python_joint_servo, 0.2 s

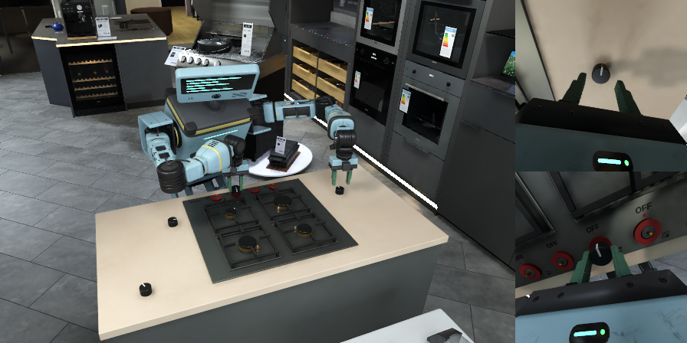R joints 117 18 -86 127 -89 94 130, 327 -28 912, 0 0 -100, -37 -93 0, 35. L joints 133 54 -105 88 -82 86 8, 561 364 926, 1 0 -100, 42 91 0, 53. Torso joints 376. Base. Camera 1586 -764 1812, -72 49 -49, 56 83 0
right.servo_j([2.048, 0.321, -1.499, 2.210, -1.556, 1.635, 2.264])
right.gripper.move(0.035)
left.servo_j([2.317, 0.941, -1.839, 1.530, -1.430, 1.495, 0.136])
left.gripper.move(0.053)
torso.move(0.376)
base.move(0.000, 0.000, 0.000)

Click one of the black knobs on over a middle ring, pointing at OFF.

right.servo_j([2.035, 0.322, -1.512, 2.211, -1.576, 1.628, 2.262])
right.gripper.move(0.022)
